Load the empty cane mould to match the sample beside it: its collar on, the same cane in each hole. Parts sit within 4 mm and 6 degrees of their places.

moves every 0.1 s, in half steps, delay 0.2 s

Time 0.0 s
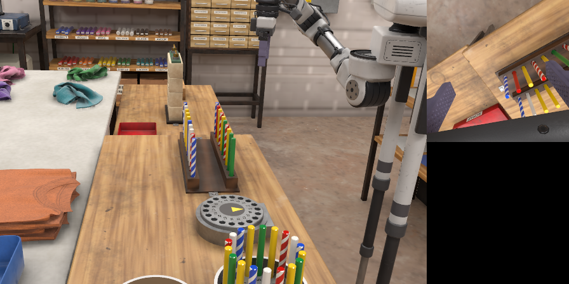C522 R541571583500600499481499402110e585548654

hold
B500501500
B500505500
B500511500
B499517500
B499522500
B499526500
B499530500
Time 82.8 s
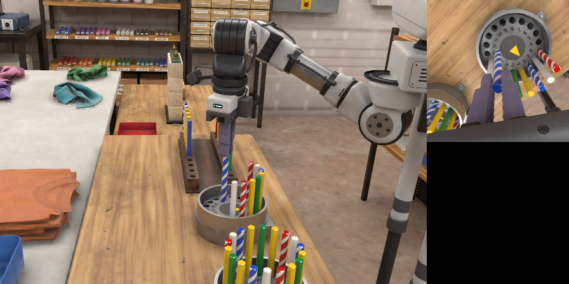C522 R512597456501600501538499593010e533551544

R500508493
hold
hold
R498504501
R498510501
R498520501
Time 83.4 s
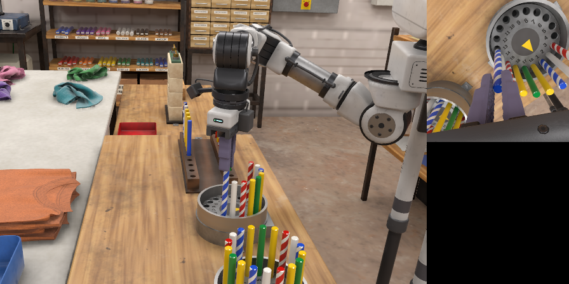C522 R512599454500600500538500593010e532552542

R500528500
R500536500
R500540500
R500536500
R500528500500500500500
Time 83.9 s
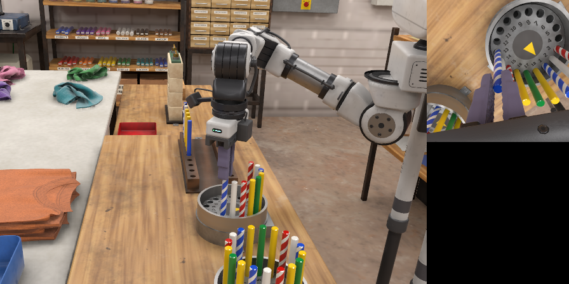C522 R512606454500600500538500593010e531555542

R500516500
hold
hold
R500502500500500500511
hold
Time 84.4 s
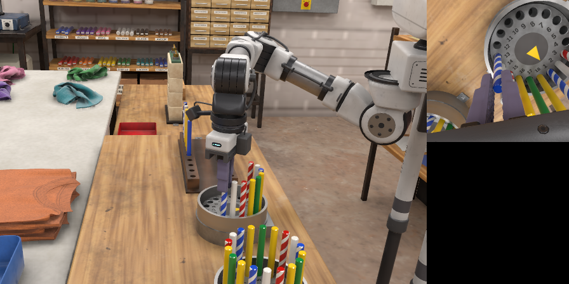C522 R512611454500600500538500593010e531557543

hold
hold
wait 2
R500490500
R500472500
R500460503
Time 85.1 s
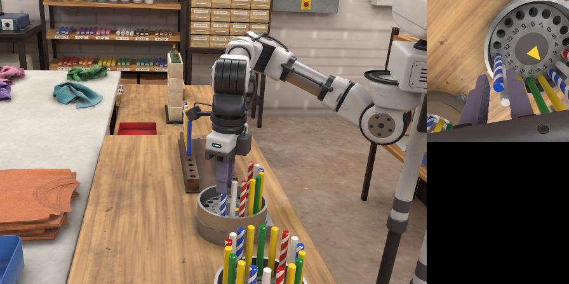C522 R512610454500600500538500593021e531556543

R499458508
R492462529
R486470558
R480478586e531508564
R477484603e537516575
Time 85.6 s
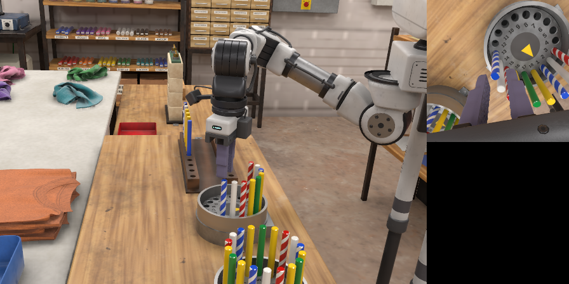C522 R511601458500600500538500593021e534552547

R475490609
R473494611
R473496611
R475498612
R475500612
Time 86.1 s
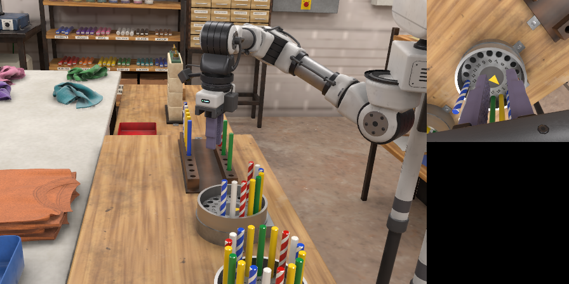C522 R504598486500600500538500593021e546557567

R473500611
R473502611502500499500e549504541
R473504611e552492536
R472504612e549496531
R473506611e539510528
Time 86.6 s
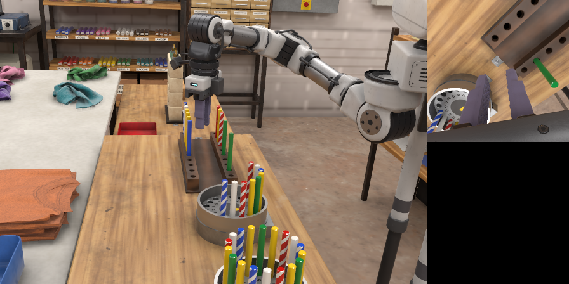C522 R496598519500600500538500593021e560559580

R473510611
R475512609
R478516597
R482520576
R488526547e514494505
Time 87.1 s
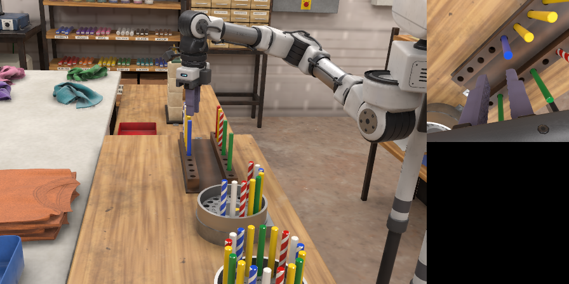C522 R489601548500600500538500593021e568563586

R494532519e511488502
R498534504e508500504
R500538500
R500530500
R500516500
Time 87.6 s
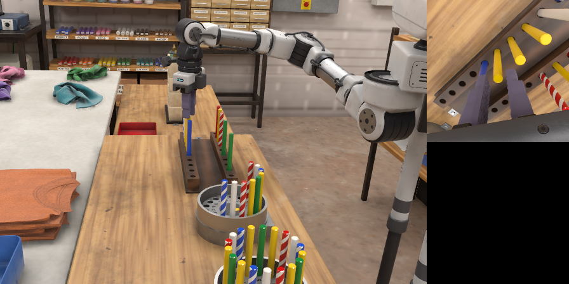C522 R487609554500600500538500593021e570564588

hold
hold
R500498500500500500478
hold
hold
hold
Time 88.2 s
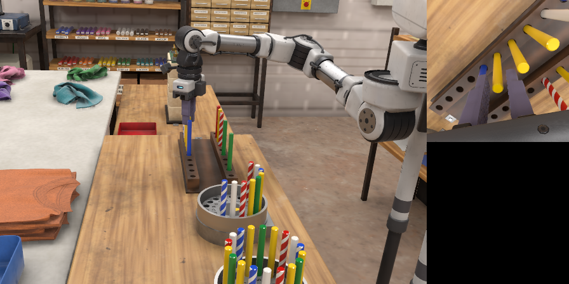C522 R487611554500600500538500593021e570564588

hold
hold
R500496500
R502468499
R502434499
R499406498
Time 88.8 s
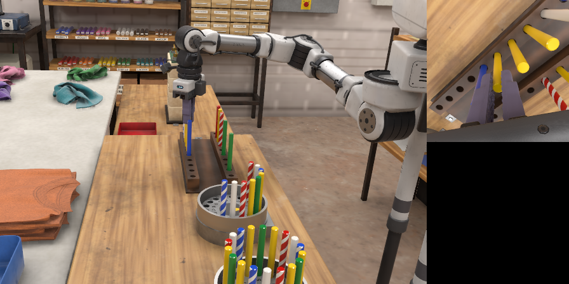C522 R487610554500600500538500593010e570563588

R499390498
R500386497
R504388495
R511404479
R520424457
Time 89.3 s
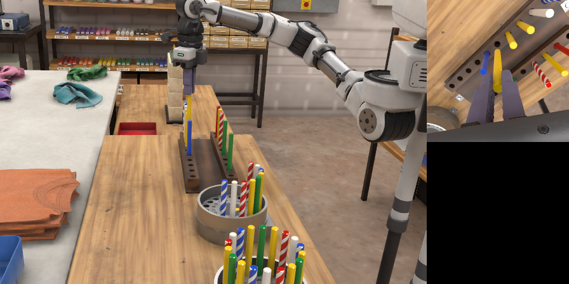C522 R487584553500600500538500593010e569550581

R531452431
R540474414
R546496405
R548512404
R546526402
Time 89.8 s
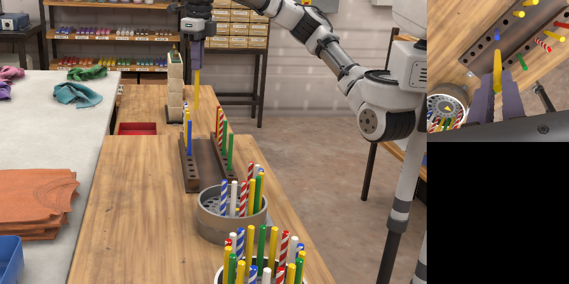C522 R495569538500600501538499593010e570541577

R545536403e489504496
R546542402e469526499
R546544405e464526495
R546544405e464514485
R546544402e451520479
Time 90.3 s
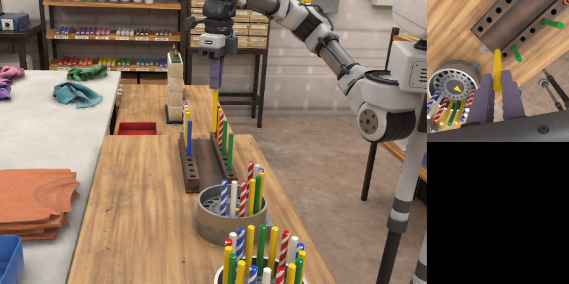C522 R508577511500600501538499593010e565543575

R545546403e447520473
R543548407e452510466
R536548425e450524470
R528546444e453532478
R514546469e470528490
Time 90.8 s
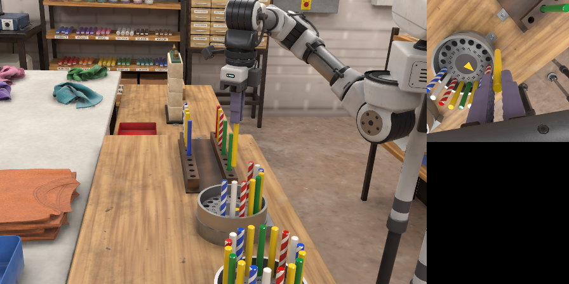C522 R520589487500600501538499593010e553548568

R504540489e487518500
R502524499e497510502
Re500504503
hold
hold
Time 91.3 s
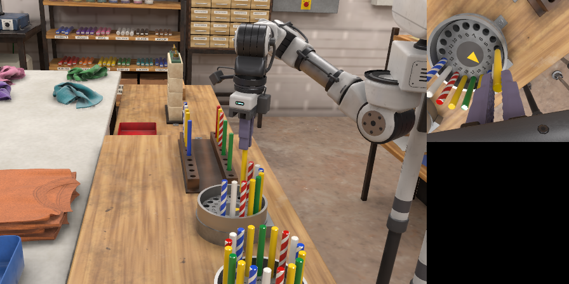C522 R523599481501600500538500593010e548552567

R498504501
R497510500
R497520500
R498528501
R501536502
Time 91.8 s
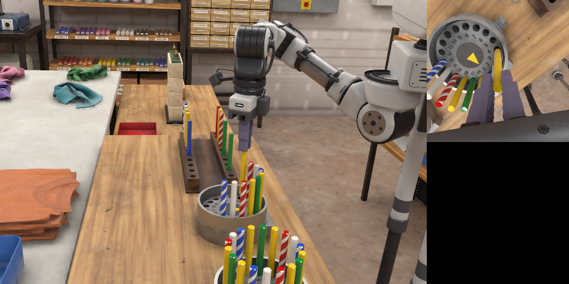C522 R523601481501600500538500593010e548553567

R500540500
R500536500
R500528500
R500514500
R500504500
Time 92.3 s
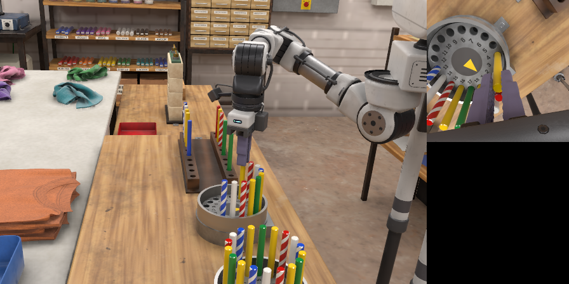C522 R523610481501600500538500593010e547557568

hold
hold
R500502500500500500512
hold
hold
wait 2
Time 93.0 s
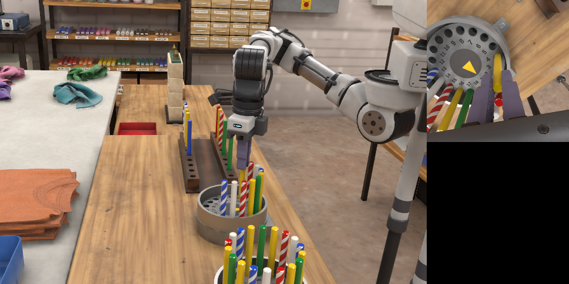C522 R523611481500600500538500593022e547557568

hold
R500484500
R500458500
R498444514500498500500
R497446535500494500500e524496522
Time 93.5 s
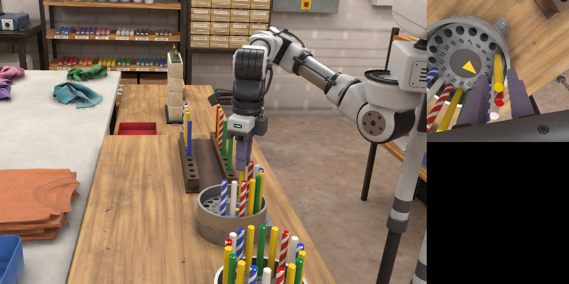C522 R523609481500600500538500593022e548555568

R492458559500488500500
R490470576500484500500
R490482586500484500500
R489492588500482500500
R489502588502482499500e562508546
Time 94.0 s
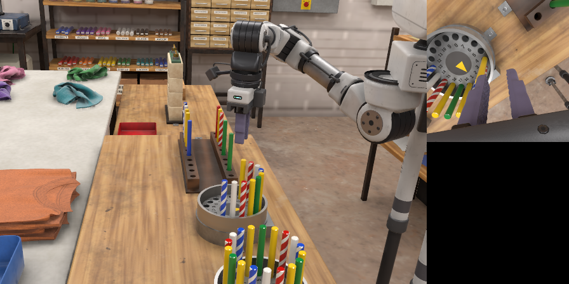C522 R521597495500600500529500596022e557557577

R489512588502482499500e564506542
R490520583502482499500e561508537
R491528574500482500500e557506529
R492536556500484500500e543512523
R497542530500486500500e519522516
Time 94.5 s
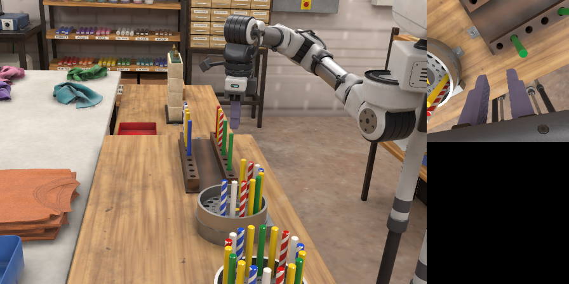C522 R518599517500600500512500599022e573560588

R497544510
R500542503501496502500
R500532500
R500516500500500500500
hold
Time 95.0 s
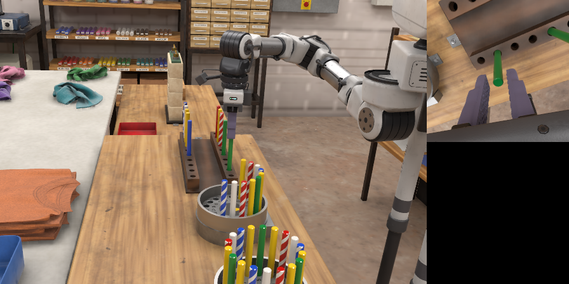C522 R517610523500600500504500600022e576566591

hold
hold
R500498500500500500478
hold
hold
hold
